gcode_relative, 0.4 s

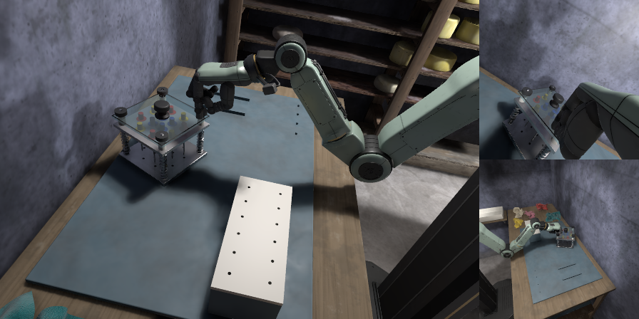R 712 5 1046, 32 9 -94, 95 -2 32, 0, tips 27 52 97, 24 51 146, 8 52 90, -14 48 80. Base. Camera 548 664 1493, 5 -75 -66, -98 -17 12

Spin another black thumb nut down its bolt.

G91 G1 X2.8 Y-30.2 Z0.1
M100 (index) -1.2 6.4 2.1
M100 (base) 0.2 0.0 0.0
